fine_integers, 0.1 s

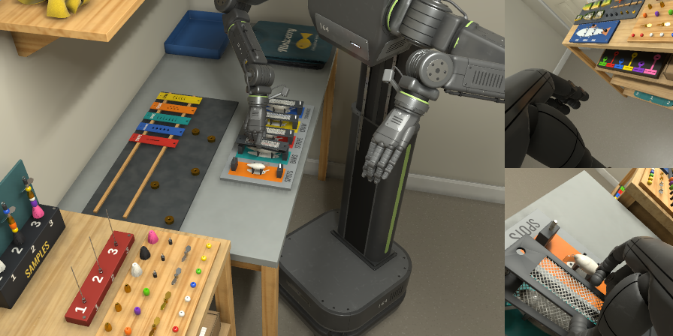R 291 -125 888, -6 5 -100, 77 64 -1, 21, tips 14 16 91, 14 61 92, 5 38 53, -8 36 47, -18 35 43. L 381 390 1221, 0 0 -100, -99 -17 0, 81, tips 13 10 103, 18 -89 104, 3 -90 105, -11 -90 102, -24 -88 86. Base. Camera 1077 912 1963, -43 -60 -67, -80 60 -2
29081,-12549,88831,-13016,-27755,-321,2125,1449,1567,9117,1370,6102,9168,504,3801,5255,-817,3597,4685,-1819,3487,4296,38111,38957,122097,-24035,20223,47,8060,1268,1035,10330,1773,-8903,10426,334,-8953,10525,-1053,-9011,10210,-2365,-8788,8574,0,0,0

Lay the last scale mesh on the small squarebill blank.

29583,-12151,88791,-13023,-27749,-323,603,1465,2087,8976,1487,5583,9016,506,3803,5247,-824,3614,4657,-1790,3489,4298,38115,38953,122097,-24022,20214,48,8060,1268,1035,10330,1773,-8903,10426,334,-8953,10525,-1053,-9011,10210,-2365,-8788,8574,3,4,-1
